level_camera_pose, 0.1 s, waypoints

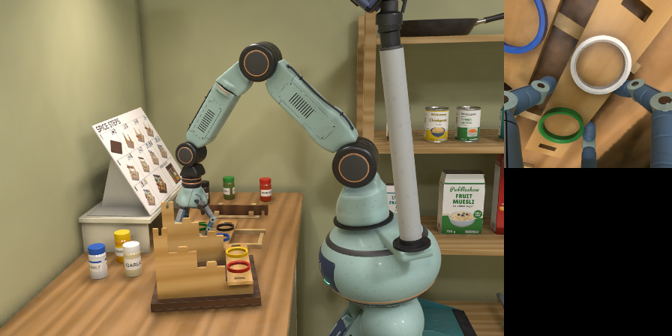R -201 571 1555, -5 100 0, -99 -5 11, 71, tips 0 -48 146, 35 22 146, -35 22 146. Base. Camera 1445, -1 23 97, 100 3 0
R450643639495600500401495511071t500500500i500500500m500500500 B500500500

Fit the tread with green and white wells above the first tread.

R450641639495600500401495510056t500508499i497494499m501494499
